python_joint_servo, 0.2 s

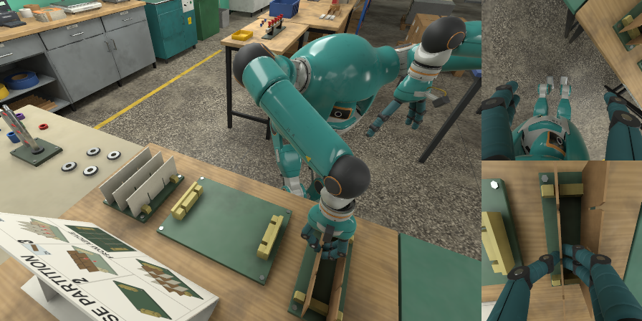R joints -32 141 44 78 128 -67 -30, 562 -373 83, 5 6 -100, 70 71 8, 0, tips 0 -9 145, 12 5 146, -12 5 146. L joints 139 37 -69 101 -64 97 8, 368 -55 222, 0 0 -100, 0 -100 0, 126, tips 0 75 145, 12 -74 147, -12 -74 147. Torso joints 366. Base. Camera 744 -642 602, -69 25 -68, 33 94 2
right.servo_j([-0.559, 2.457, 0.776, 1.363, 2.240, -1.168, -0.526])
right.gripper.move(0.000)
right.move_thumb(0.000, -0.009, 0.145)
right.move_index(0.012, 0.005, 0.146)
right.move_middle(-0.012, 0.005, 0.146)
left.servo_j([2.431, 0.645, -1.206, 1.767, -1.122, 1.688, 0.147])
left.gripper.move(0.126)
left.move_thumb(0.000, 0.075, 0.145)
left.move_index(0.012, -0.074, 0.147)
left.move_middle(-0.012, -0.074, 0.147)
torso.move(0.366)
base.move(0.000, 0.000, 0.000)

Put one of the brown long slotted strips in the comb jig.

right.servo_j([-0.559, 2.457, 0.776, 1.362, 2.240, -1.170, -0.526])
right.move_thumb(0.000, 0.020, 0.126)
right.move_index(0.012, -0.017, 0.133)
right.move_middle(-0.012, -0.017, 0.133)
